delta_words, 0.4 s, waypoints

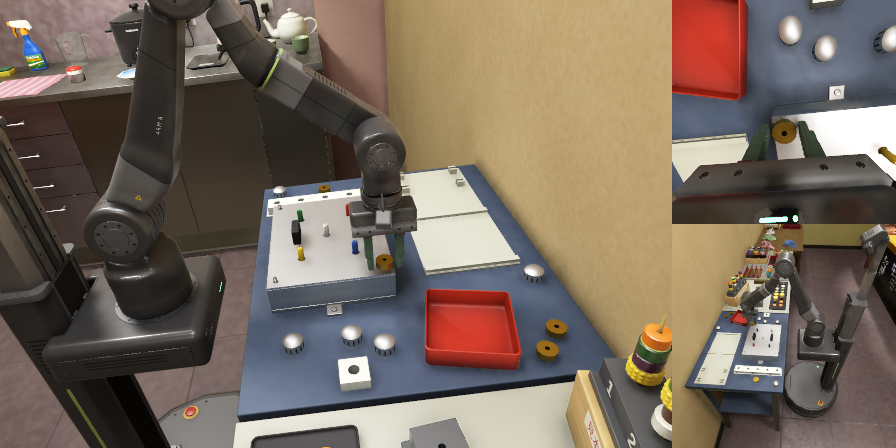R 37 532 681, 0 100 0, -100 0 -5, 41. Base. Camera 608, -5 54 84, 100 10 0

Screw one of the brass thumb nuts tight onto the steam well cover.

R right 0 ccw 52 B500500500
